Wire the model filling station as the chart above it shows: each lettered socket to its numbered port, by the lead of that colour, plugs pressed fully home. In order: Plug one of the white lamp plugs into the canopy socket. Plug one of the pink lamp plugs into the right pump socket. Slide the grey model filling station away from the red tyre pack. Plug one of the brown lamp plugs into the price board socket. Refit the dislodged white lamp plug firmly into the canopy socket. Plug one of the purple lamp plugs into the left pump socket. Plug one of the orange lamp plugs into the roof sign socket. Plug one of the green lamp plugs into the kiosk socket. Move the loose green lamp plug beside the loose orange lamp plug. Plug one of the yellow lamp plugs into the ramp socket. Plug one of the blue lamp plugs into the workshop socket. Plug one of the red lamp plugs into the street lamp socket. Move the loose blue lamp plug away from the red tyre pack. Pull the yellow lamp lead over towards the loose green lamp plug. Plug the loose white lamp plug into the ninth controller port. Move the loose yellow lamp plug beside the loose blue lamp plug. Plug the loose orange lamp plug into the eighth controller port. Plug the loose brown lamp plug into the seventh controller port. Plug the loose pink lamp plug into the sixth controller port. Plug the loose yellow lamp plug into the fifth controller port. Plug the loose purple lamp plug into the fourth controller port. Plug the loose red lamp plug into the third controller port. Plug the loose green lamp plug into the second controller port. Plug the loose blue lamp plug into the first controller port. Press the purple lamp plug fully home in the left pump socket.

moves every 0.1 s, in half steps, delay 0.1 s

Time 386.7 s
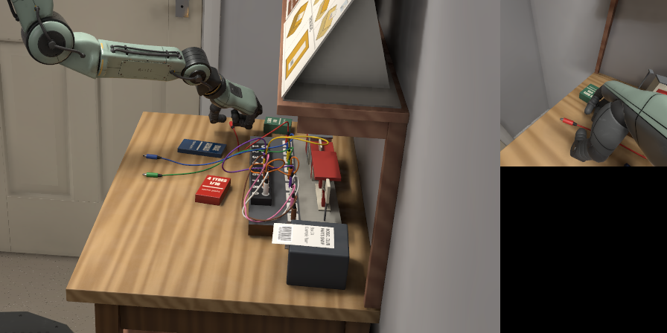C526 R499711747491589544598500519019t522529629i523582630m508552590r487548580e399637680

R501520528t500503500i500496500
R500524518i500495500
R498526508t500503500i500495500
R498516502t500503500i501495500
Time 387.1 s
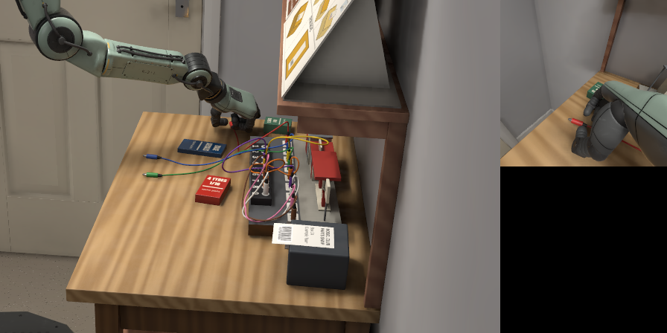C526 R499716752490589545598500520012t523533629i524576630m508552590r487548580e403636683

Rt500503500i501495500
Rt500503500i501495500
Rt499503500i500495500
Rt499504500i500495500
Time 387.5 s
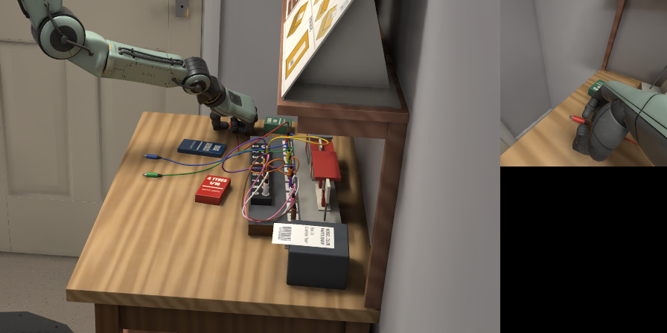C526 R498717752491589545598500520006t523536629i525571631m508552590r487548580e403636683

Ri500495500
Rt500504500i501495500
Rt500504500i500496500
Rt500501499i500499499m500500499r500500499
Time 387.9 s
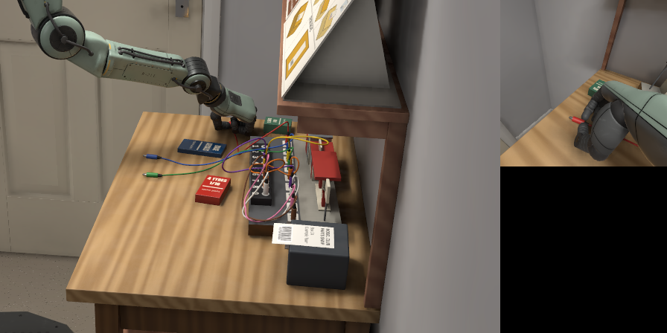C526 R498717752491589545598500520000t522540629i525566631m508552590r487548580e403636683

Rt501503498i501497498m500500497r500500497
Rm500499496r500500496
Rm500500496r500500496
Ri500497499m500500496r500500496
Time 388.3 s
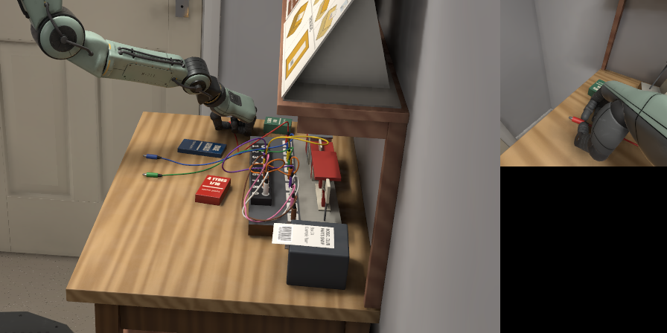C526 R498717752491589545598500520000t522541628i525565631m508552587r487548578e403636683

Rt500502500m500500496
Rm500500497r500501498
R500496500t500503499m500501497r500501498
R500490500498500500500t500504498i500496498r500501498
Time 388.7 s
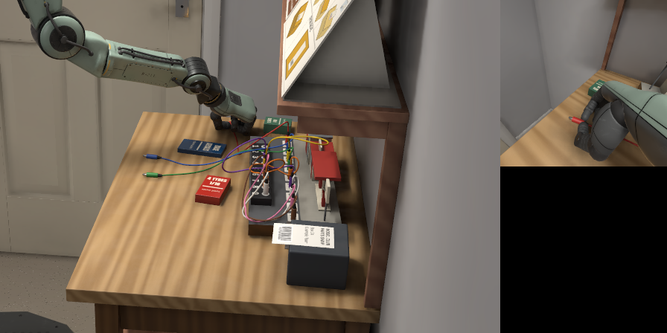C526 R498717752491589545598500520000t522541629i525565631m508552582r487549573e402636683

R496472498496500500500i501496498m500501498r500501498
R490456494492498498500
R480444484484498496500t501504499m500500498r500501498
R470440477478498496500t501505498i501495497m500500498
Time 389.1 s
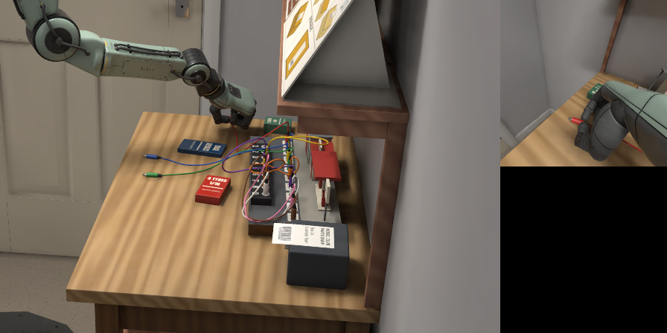C526 R497712751491590542598500520000t522541628i525565631m508553580r487550571e399637682

R463436469474498494500t501506498i501494497m500500497r500501498
R457436457472496495500t501507497i501493496r500501498
R451436447472496495500
R449436435472496497500t501508497i502492495m500501499
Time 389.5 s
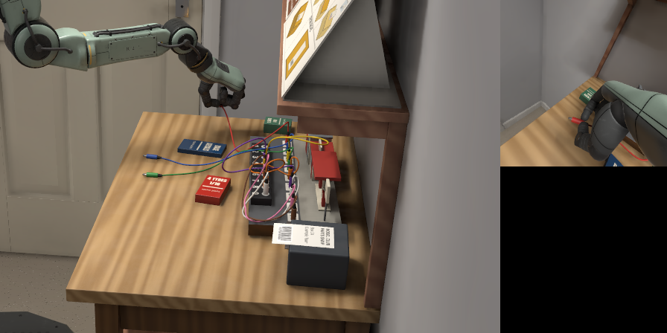C526 R488696741496598522598499522000t522541629i525565631m508553577r487552569e385641676

R449436425474498496500i502492495
R452440415474498496500r500500499
R458448409472496497500
R470458401472496495500
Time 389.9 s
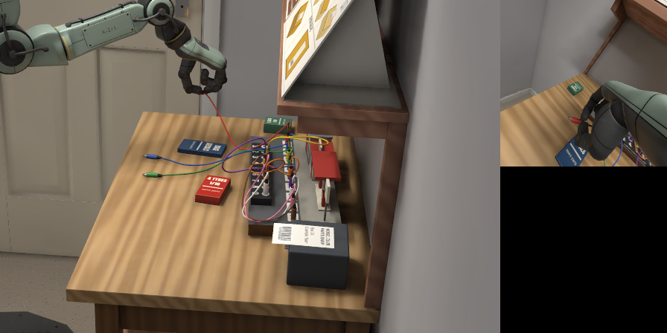C526 R478682723500600502597499523000t522542629i526565631m508554576r487552568e373642670

R484466396470496495500
R502474392466498495500
R522484396464498493500
R550498405462496493500
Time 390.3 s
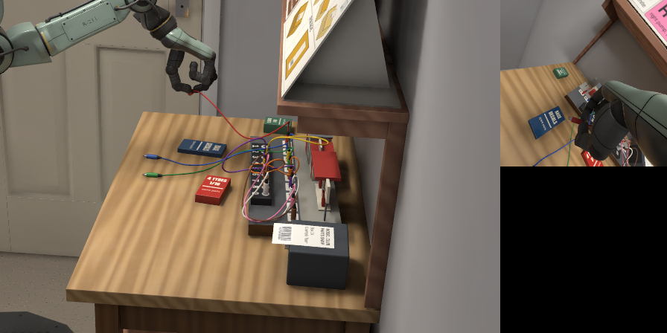C526 R475675702505598483597499525000t522542629i526565631m508554576r487552567e368642667

R575508423458496491500
R595518450456496489500
R606524476456496487500
R604524496458496487500
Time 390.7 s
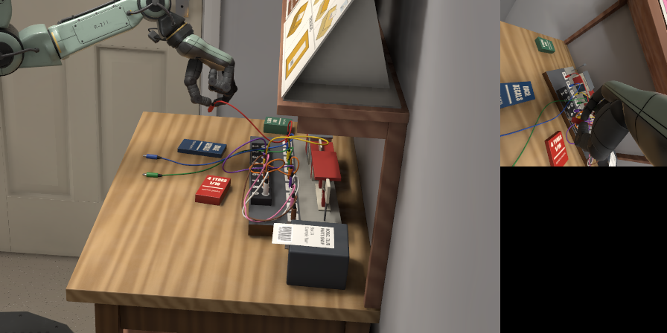C526 R491676684513589455596500528000t522542629i526565631m508554576r487552567e376642670

R598522510462496489500
R586532510468496489500
R572548503474494490500
R550554497484494492500
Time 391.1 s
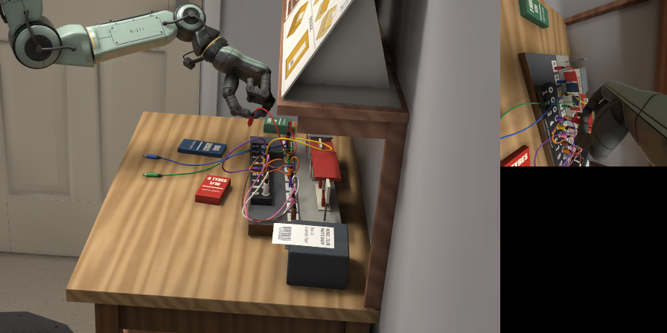C526 R512681683520571432596501529000t522542629i526565631m508554576r487552567e393639677

R528550493492496496500
R510538494
R504520498
Rt501506497
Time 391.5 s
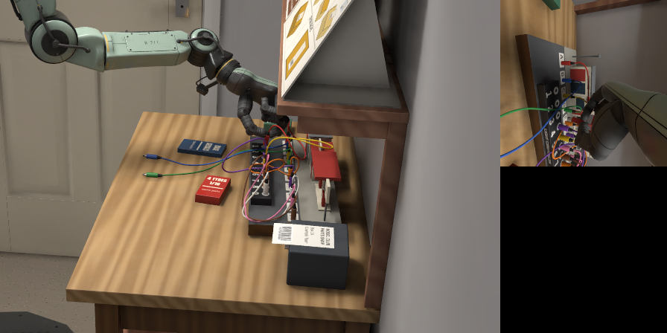C526 R520692681523564427595501531000t522542629i526565631m508554576r487552567e400637680

Rt501504499i500495497
Rt501503499m500499501r500500501
Rr500499502
Rm500499502
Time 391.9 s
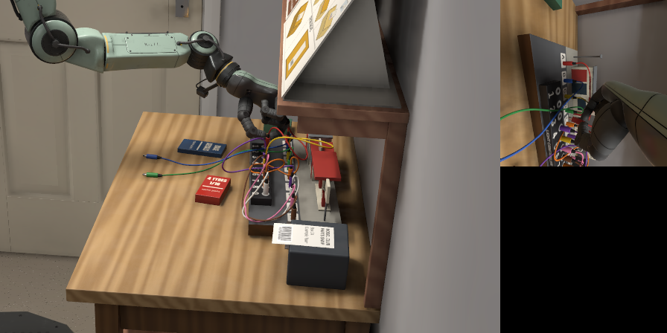C526 R520692681524564427595500531000t523541629i525565631m508554576r487552567e400637680

hold
R500508498
R502522494i501496498m500500501r500500501
R502526494m500500502r500500502
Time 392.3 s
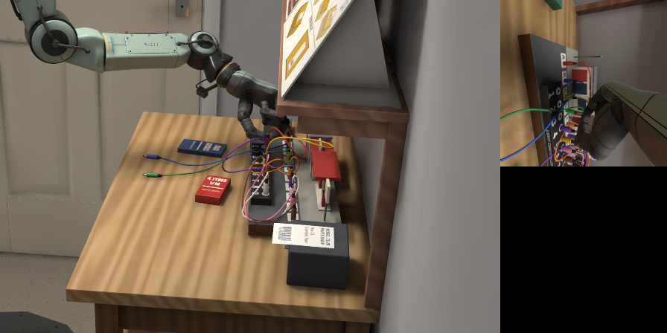C526 R520693681524565427595500531000t523541629i525564631m508553578r487551569e400637680

R500520500t500503499
R498512502m500500502r500499502
R498506502
R498502502
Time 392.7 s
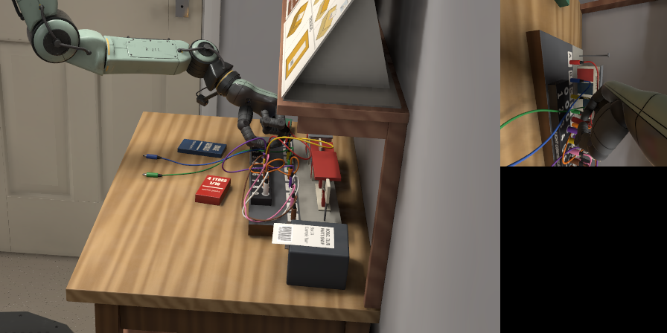C526 R520697681524564427595500531000t522541629i525564631m508553580r487550572e401637680

R498502502
R498502504
R496502506
R496500508
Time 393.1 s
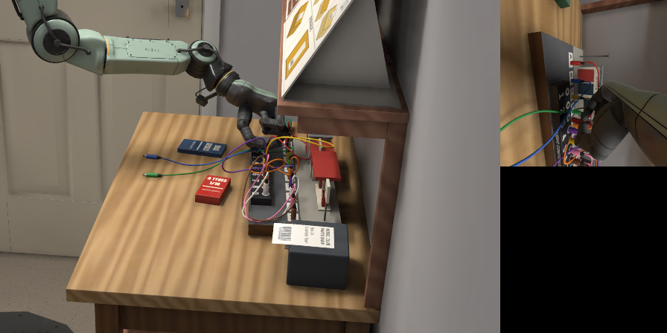C526 R520697681524565427595500531000t522541629i525565631m508553581r487550572e401637680

R494500510t501504498
R496502508t501505498i501495497m500500499r500501499
Rt500503499i500496498
Rt500504499
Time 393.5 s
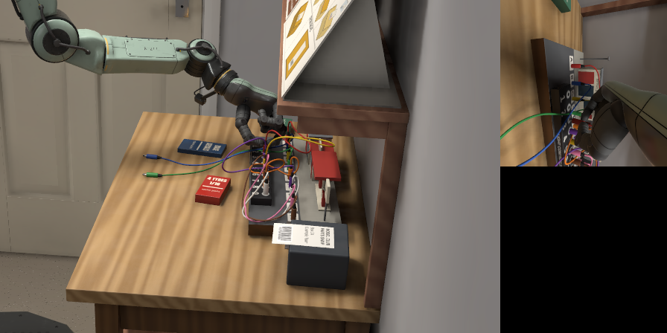C526 R519697683524564427595500531000t522541629i525565631m508553580r487550571e400637680

Rt501504498i501495497
Rt501505498i501494497m500500499r500500499
Rt501506498m500500498r500500498
Rt501506497i501493496m500501497r500501497
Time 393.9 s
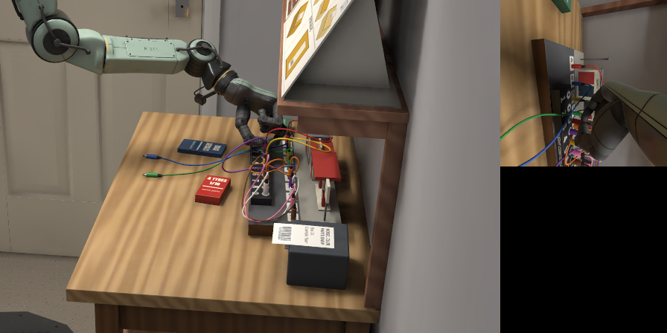C526 R519697683524565427595500531000t522541629i525565632m508553580r487551571e400637680

Rt501510495i502490494m500500499r500500499
Rt503517491i504484489
R500502500t504522488i505479486
R500504500i505479485m500501499r500501499
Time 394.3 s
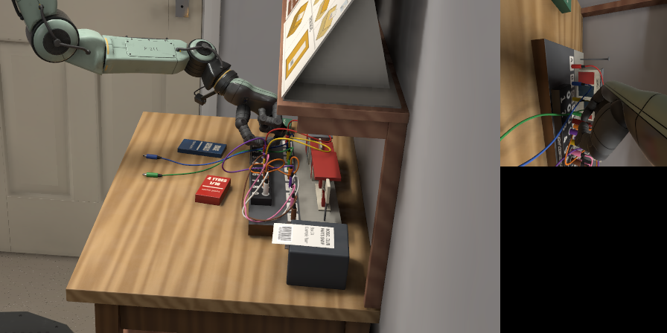C526 R519697683524565427595500531000t522541629i525565632m508553578r487551569e400637680

R498506500
R498506500
R498508500m500500499
hold
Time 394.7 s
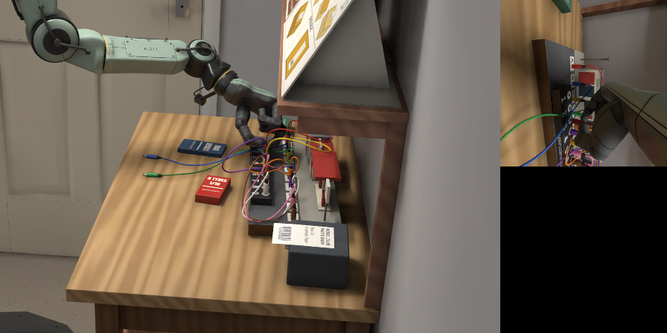C526 R519698683524564427595500531000t522542629i525565632m508554577r487552568e400637680

R498508498
hold
hold
R498508500
